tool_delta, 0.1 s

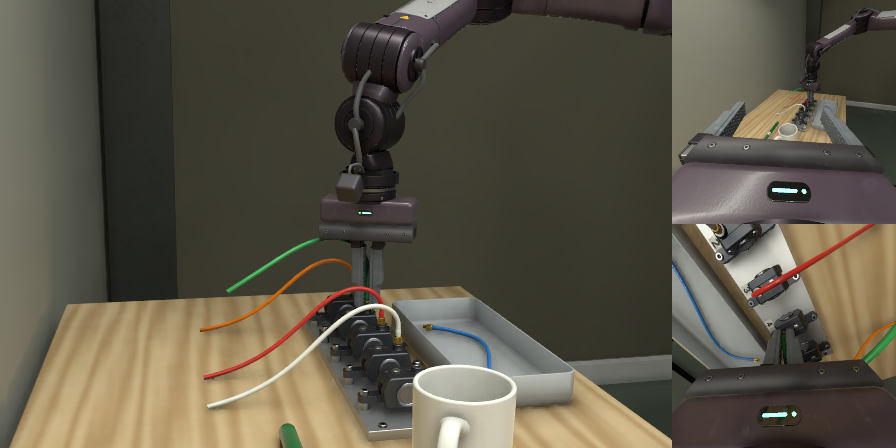R 41 266 930, 0 100 0, -98 0 21, 6. L 237 14 411, -60 7 80, 80 16 58, 110. Base. Camera 333, 0 19 98, 100 -1 0

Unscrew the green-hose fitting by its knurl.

R500500499500500446494 L500500500500500500500 B500500500
